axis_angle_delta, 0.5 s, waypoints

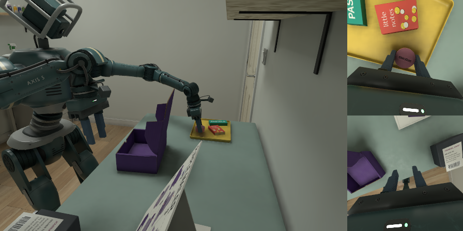R 469 -198 223, 17 1 -98, 7 -100 1, 38. L 565 417 34, 25 10 -96, 34 -94 -1, 48. Base. Camera 937 -648 523, -41 84 -35, 89 45 2

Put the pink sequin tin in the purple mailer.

right position: 0.0 0.0 0.0
left position: -5.2 -3.2 8.4; rotation: -0.25 -0.81 -0.52 0.5; gripper: 4.4
base: 0.0 0.0 0.0
